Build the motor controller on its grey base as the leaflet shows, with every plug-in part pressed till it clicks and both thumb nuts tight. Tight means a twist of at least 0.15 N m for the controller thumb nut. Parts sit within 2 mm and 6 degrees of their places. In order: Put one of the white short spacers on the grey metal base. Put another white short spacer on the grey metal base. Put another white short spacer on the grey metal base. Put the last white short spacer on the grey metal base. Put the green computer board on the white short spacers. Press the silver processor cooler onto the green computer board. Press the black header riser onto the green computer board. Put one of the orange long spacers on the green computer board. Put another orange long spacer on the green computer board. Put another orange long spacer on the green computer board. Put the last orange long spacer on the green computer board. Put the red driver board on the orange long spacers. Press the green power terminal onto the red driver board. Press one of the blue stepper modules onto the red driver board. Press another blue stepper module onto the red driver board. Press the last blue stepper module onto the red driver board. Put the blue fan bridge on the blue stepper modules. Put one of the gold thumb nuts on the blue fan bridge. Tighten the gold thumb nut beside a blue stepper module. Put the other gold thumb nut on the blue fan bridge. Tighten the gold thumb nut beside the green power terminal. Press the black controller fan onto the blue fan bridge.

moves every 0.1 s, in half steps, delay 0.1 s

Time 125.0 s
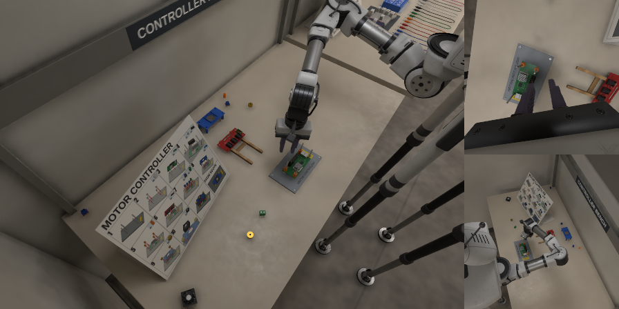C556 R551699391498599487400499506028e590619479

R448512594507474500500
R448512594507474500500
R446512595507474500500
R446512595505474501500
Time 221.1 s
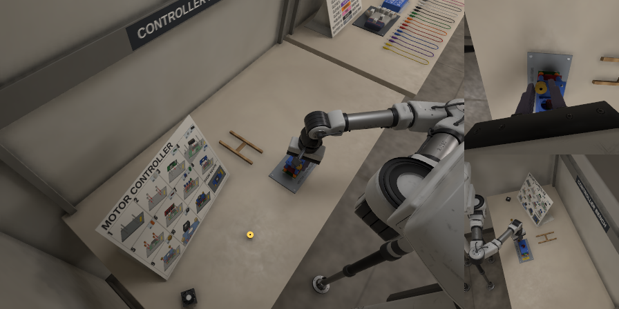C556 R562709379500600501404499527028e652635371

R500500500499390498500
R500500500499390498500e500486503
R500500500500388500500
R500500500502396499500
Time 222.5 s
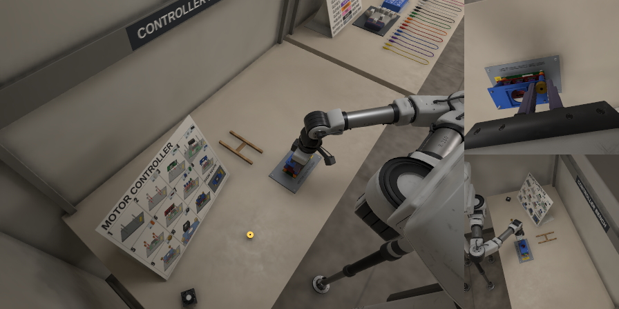C556 R562709379500600501442501418021e651629372

R500500500500508500500
R500500500500546500500
R500500500500588500500e504514499
R500500500500608500500
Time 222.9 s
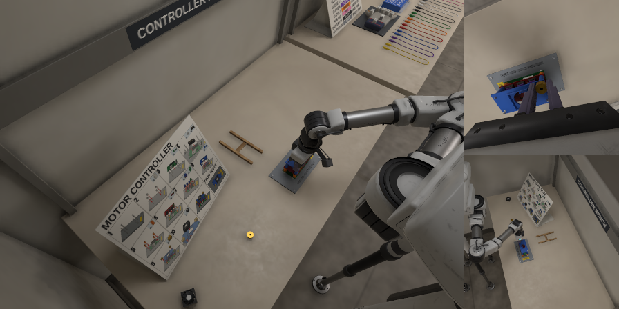C556 R562709379500600501431501428021e651629372

R500498500500610500500e506522498
R500498500501610502500
R500498500501610502500
R500498500500610503500
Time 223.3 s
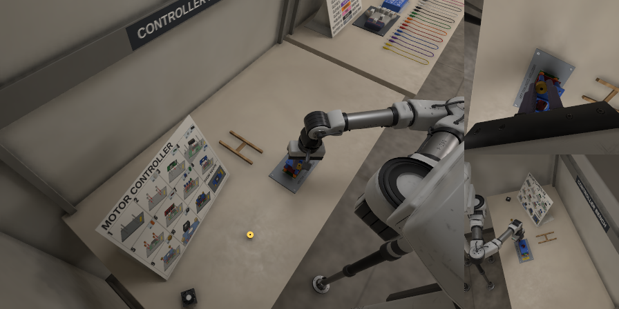C556 R563709379500600501401500512021e652633371

R497498500498610501500e504520499
R497498500498610501500
R497498500500610503500
R497498500501612502500
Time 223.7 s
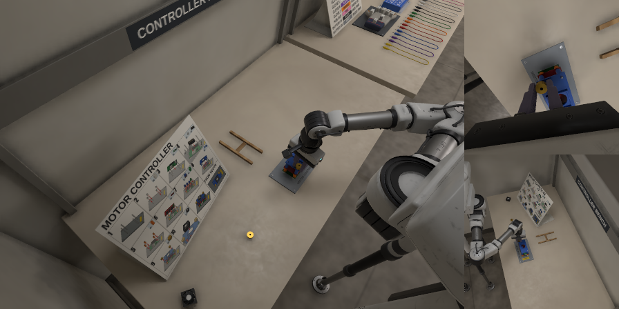C556 R563709379500600500441500581021e652637371

R498498501501612502500e502526496
R498498501501610502500
R497498503501610502500
R497498503501610502500
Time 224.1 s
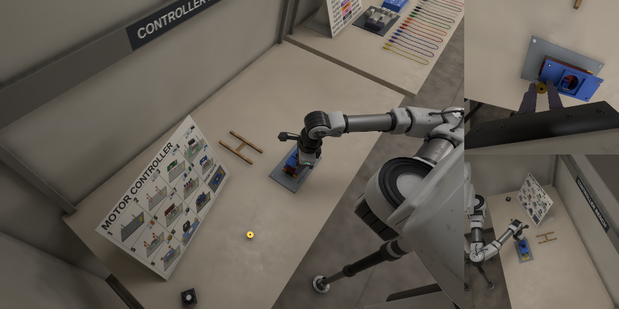C556 R563709379500600500521499598021e653642370

R497498503501610502500e502528496
R497498503501610502500
R497498503501612502500
R497498503501612502500
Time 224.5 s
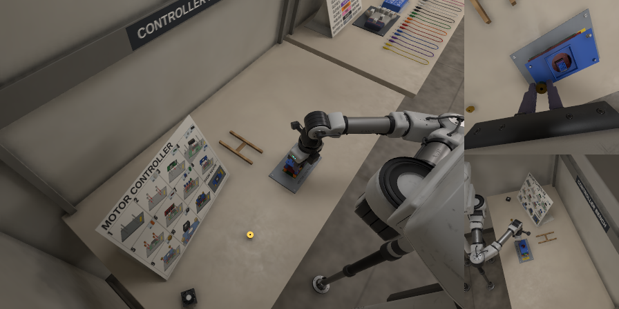C556 R563709378500600500586500550021e653647369

R497498503501610502500e499528496
R498498504501610502500
R498498504501610502500
R498498504501610502500
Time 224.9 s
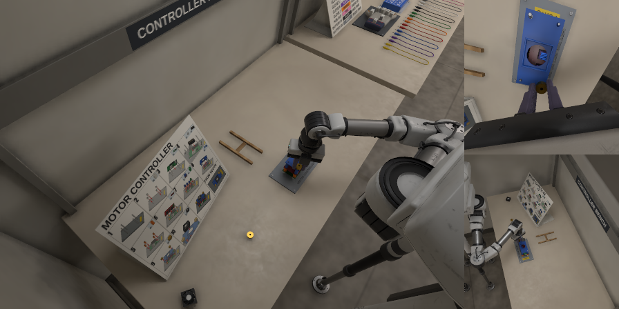C556 R563709378500600500595500470021e653652368

R500498503501610502500e496534493
R500498503501612502500
R500498503501604502500
R500498503501564502500
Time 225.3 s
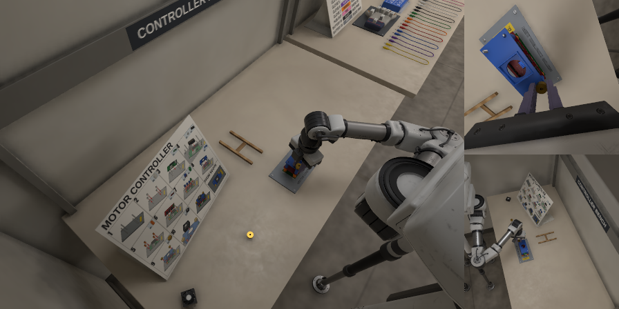C556 R563710378500600501551501414021e653659367

R500498503500522500500
R500498503500504500500
hold
R500498503501500502510
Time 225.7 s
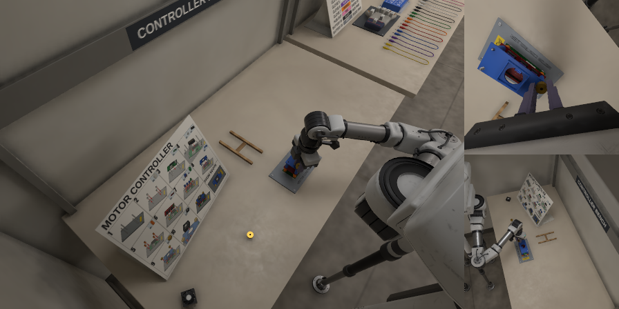C556 R563710378500600501524501403021e652661367

R500498503501500502507
hold
R500498500500498500500
R500500500500490500500
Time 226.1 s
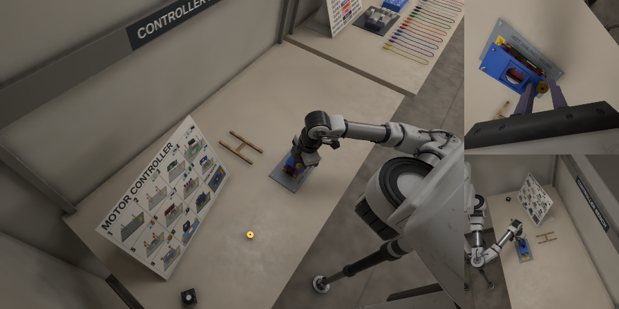C556 R562709379499600501524501403031e653661367

R500500500500452500500
R500500500500412500500
R499500498502394499500e501474507
R500500500502390499500
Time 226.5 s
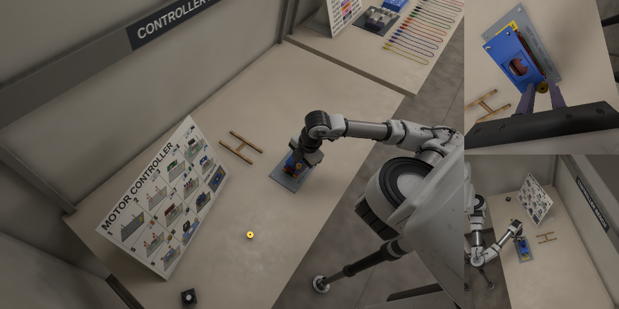C556 R562709379499600501564501423028e653657367

R500500500500390500500
R500500500500390500500
R500500500502390499500e501476504
R500500500502390499500
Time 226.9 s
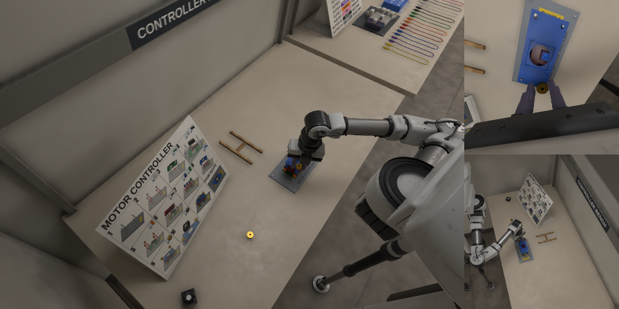C556 R562709379500600501600500495028e653651369

R500500500500390500500
R500500500500390500500e500478503
R500500500500390500500
R500500500500390500500
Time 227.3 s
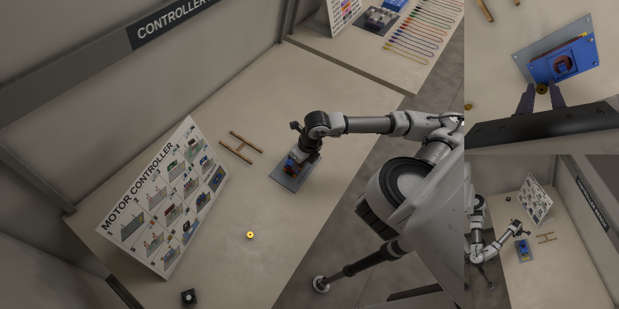C556 R562709379500600501571500570028e653646369

R500500500502390499500
R500500500502388499500e500482503
R500500500500388500500
R500500500500390500500
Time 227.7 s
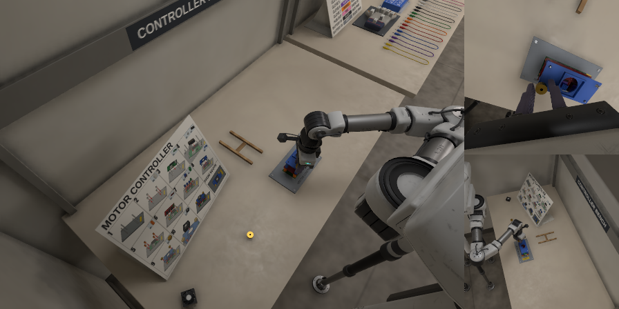C556 R562709379500600501495499600028e653641370

R500500500500390500500e498482501
R502498499500390500500
R500500500500390500500
R500500500502390499500e497486503
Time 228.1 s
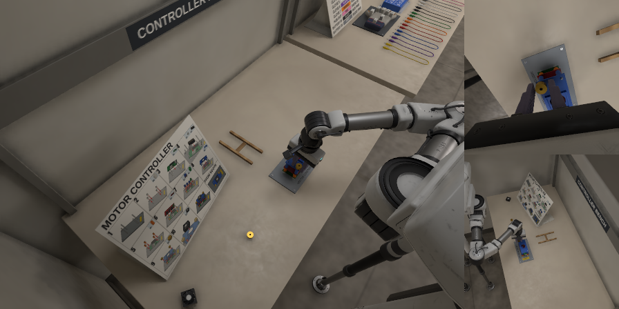C556 R562709379499600501423499563028e653636371

R500500500502390499500
R500500500500390500500
R500500500499390498500
R500500500502390499500
